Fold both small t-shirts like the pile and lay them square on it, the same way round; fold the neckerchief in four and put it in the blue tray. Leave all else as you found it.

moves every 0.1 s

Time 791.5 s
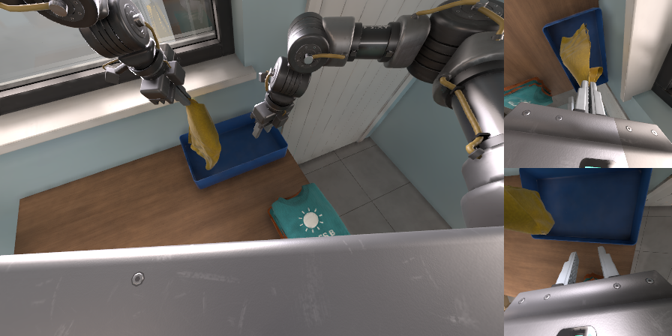C561 R508626353473596506577518562037e584548337 L459594352521594527507471595003e391512310

R497483507497503507500 L499500499500514502500
R497483507497503507500 L500501499500513502500
R497484507497503506500 L500501500501513501500
R496484507497503506500 L500500500501514501500
R494484507497502506500 L499500500501514500500
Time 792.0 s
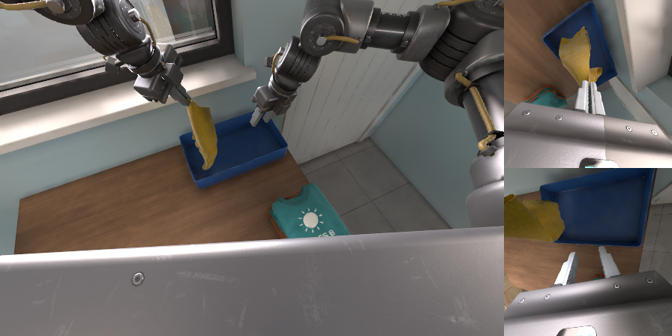C561 R506618356463593502577530556040e589546336 L459594352524594523531470590003e389513310

R493484506497502505500 L499500499501514500500
R492484506496502505500e502493501 L499501499501514500500
R491484505496502505500 L500500500501514500500
R489484505496502506500 L500500500501514500500
R488485504497502506500 L500500499500514500500
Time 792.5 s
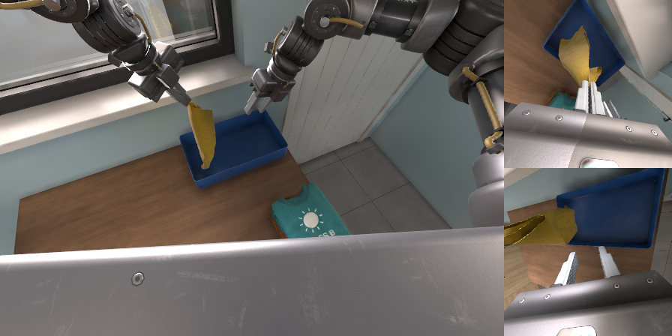C561 R502610359454589498576540551040e589544336 L459594351530594518552469579003e387514309

R487486503497502506500 L499501500500513500500
R486485503496503505500 L499500500501514500500
R484485503496503505500 L499500499501514500500e500497499
R484486503497502505500 L499500500501513500500
R485488502497502505500 L500500500501512500500
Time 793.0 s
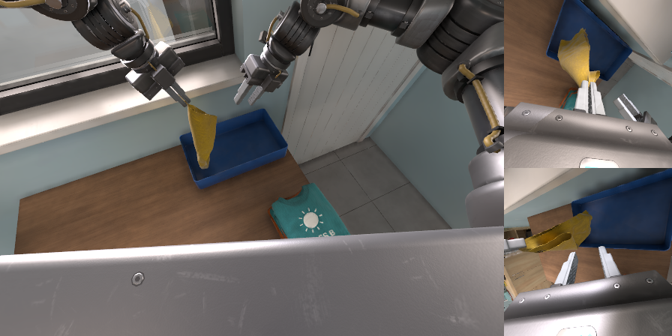C561 R495603361446584494574550545040e587543336 L458595351533594511569468565003e387514309

R487489501497502505500 L501500499501511500500
R490491501498501504500 L500500499501509500500
R492493501498501503500 L500500500500507500500
R494495501 L500500500500504500500
R496497500 L500500500500503500500
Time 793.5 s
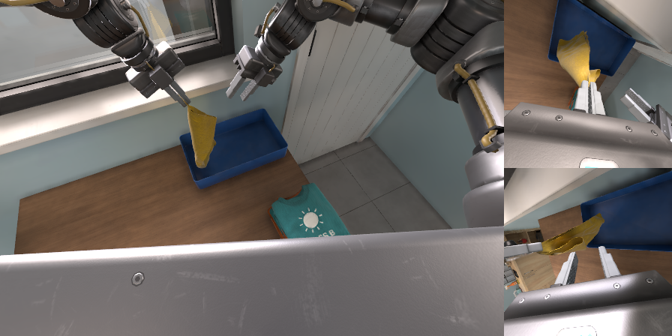C561 R490599361442581493572555542040e585544337 L459595351534594508577468555003e387514309

R498498500500500501500
hold
L500500499
hold
hold
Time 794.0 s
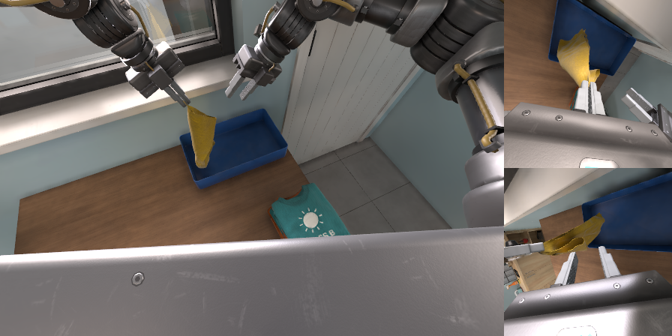C561 R490599361441581493572556542040e584544337 L458595351534594507578468554003e387514309

L500500500
hold
hold
hold
hold
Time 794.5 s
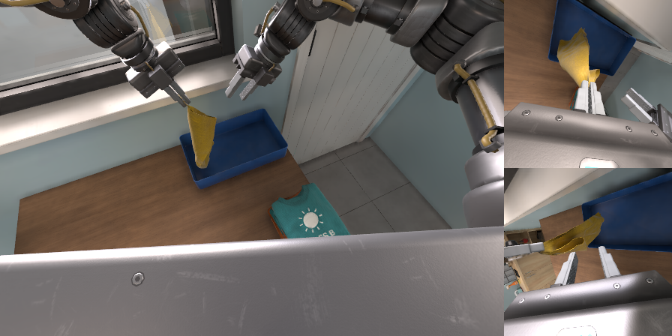C561 R490599361441581493572556542040e585544337 L458595351534594507577468554003e387514309

hold
hold
hold
hold
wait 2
R500500500500500500503
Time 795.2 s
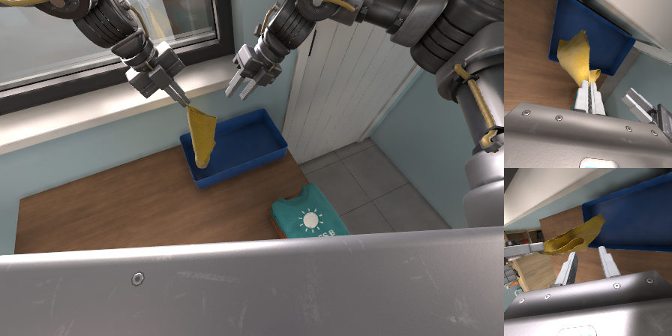C561 R490599361441581493572556542040e585544337 L458595351534594507577468554003e387514309

R500501500501499500500
R499501499502497500500
R498502499503494501500
R497502499505491501500
R496503499507488501500
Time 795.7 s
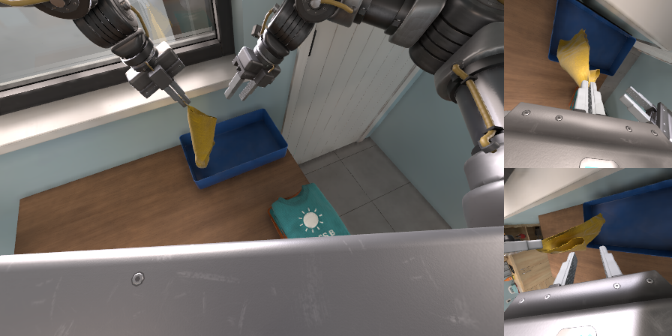C561 R489600361441580492568554550043e584544337 L458595351534594507577468554003e387514309

R495503498509485502500
R495504498510484502503
R495505498510483502504
R494504498510483503500e494496500
R494505498510483503500e494496500
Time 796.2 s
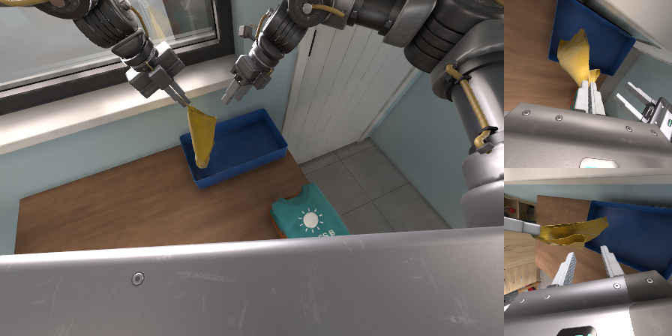C561 R486602360441580488548546574047e581543337 L458595351534594507577468554003e387514309

R494504498511482502500
R495505498510483502503
R494503499510483502500
R495505498510483502500
R495504498511483502500
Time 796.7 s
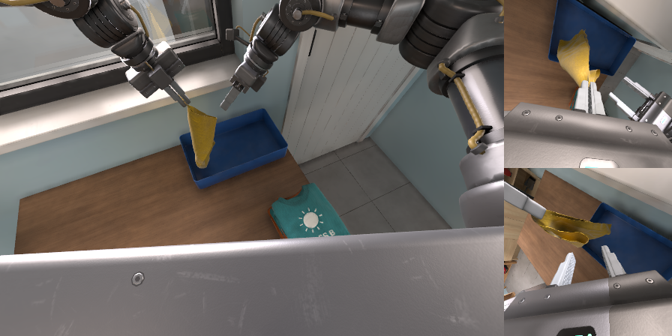C561 R483604360442580485520532592050e577541338 L458595351534594507577468554003e387514309

R495505498510483502500
R494504498510483502500
R494505498510483502504
R494504498510482503500
R495504498510482503504
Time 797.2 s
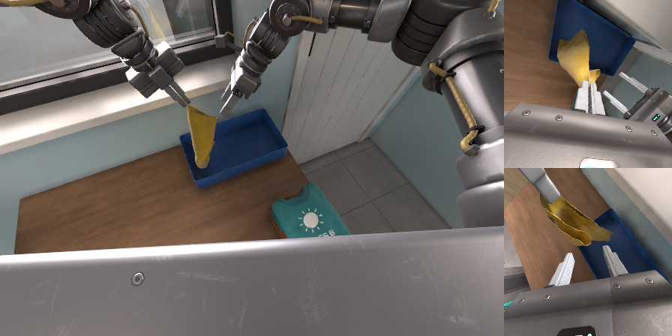C561 R480606359444581481489515598054e573540338 L458595351534594507577468554003e387514309

R495504499510484502500
R495504498510484502500
R496504498508486502500e490493499
R497503499507489501500
R498502500505493501500
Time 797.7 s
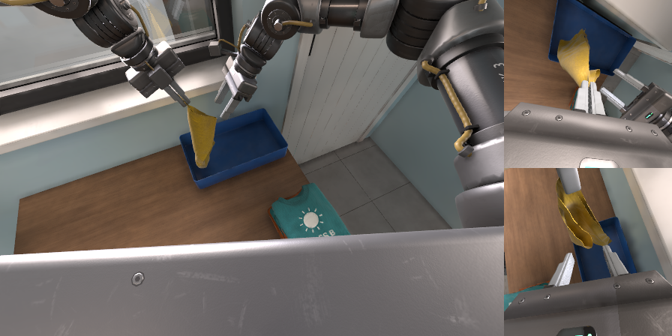C561 R478608358446582479464500593055e568536338 L459595351534594507577468554003e387514309

R498501499503496501500
hold
R500500500
hold
hold
hold
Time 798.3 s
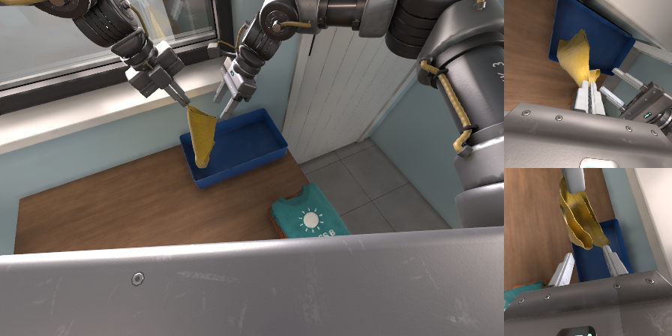C561 R478608358446582480461497592055e568536338 L459595351534594507577468554003e387514309

R499502499500498500500
R497505497501495500500
R495508496501492500500
R494510495501490501500
R493511495501489501500
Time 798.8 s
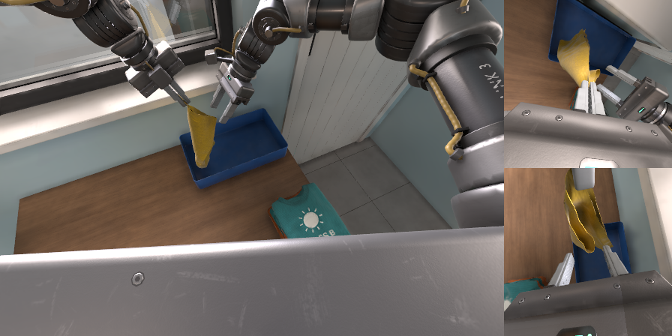C561 R476612356448582474450496587055e564537338 L459595351534594507577468554003e387514309

R493511495501489501500
R493511495502489501500
R494511496502490501500
R495509496501491501500
R496507497501494500500
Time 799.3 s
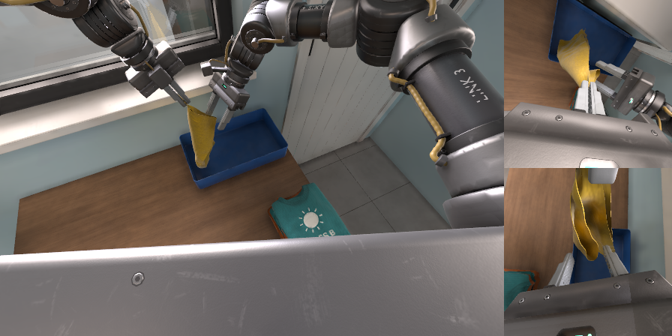C561 R473617354452581467436493576055e556539337 L459595351534594507577468554003e387514309

R498504498501497500500
hold
hold
R500499500500500500489
hold
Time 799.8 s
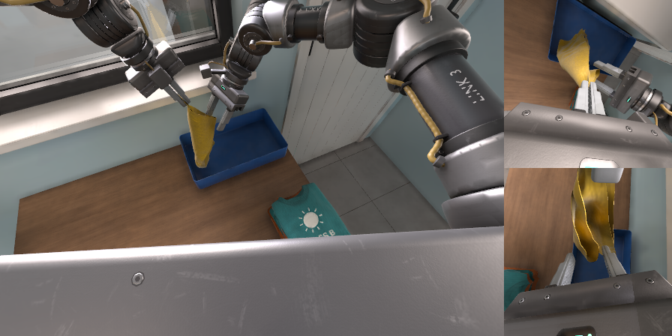C561 R472618354453582467435492575045e554540337 L458595351534594507577468554003e387514309

hold
R500500500
R500500500500500500489
hold
R500500500500500500490
